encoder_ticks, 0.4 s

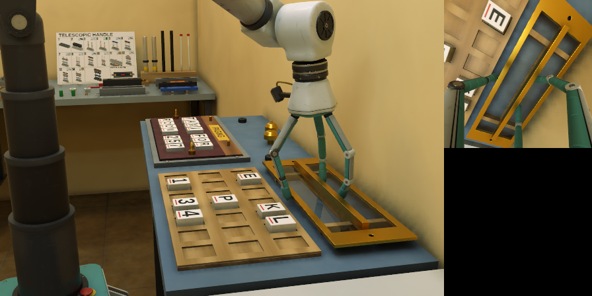R joints 35 70 -66 91 66 -57 34, 486 -539 28, 12 -2 -99, 98 -17 12, 89, tips 0 -57 200, 41 25 199, -41 25 200. Torso joints 524. Base. Camera 26 -1263 360, 34 90 -29, 94 -35 0
2449,2842,1296,3082,2798,1402,2435,89,0,-57,200,41,25,199,-41,25,200,524,0,0,2048

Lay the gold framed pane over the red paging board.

2453,2855,1301,3102,2801,1390,2441,58,0,-32,196,17,9,194,-17,10,195,524,0,0,2048
